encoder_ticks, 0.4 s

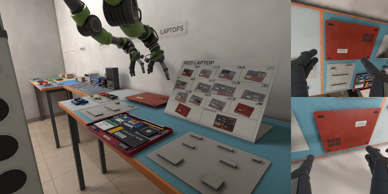R joints -35 30 60 -31 -93 -50, 613 88 989, 29 23 -93, -5 97 22, 126, tips 0 -74 145, 12 73 146, -12 73 146. L joints 20 35 48 49 -101 72, 628 310 988, 0 -21 -98, 1 -98 21, 109, tips 0 64 145, 12 -63 146, -12 -62 147. Torso joints 816. Base. Camera -71 -600 1089, 62 75 -24, 76 -65 -5
1647,2392,2725,1695,994,1478,126,0,-74,145,12,73,146,-12,73,146,2281,2444,2599,2605,897,2868,109,0,64,145,12,-63,146,-12,-62,147,816,0,0,2048

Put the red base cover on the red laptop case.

1649,2408,2700,1680,1016,1466,126,0,-74,146,12,73,147,-12,73,147,2281,2444,2599,2605,897,2868,109,0,64,146,12,-63,147,-12,-63,147,816,0,0,2048
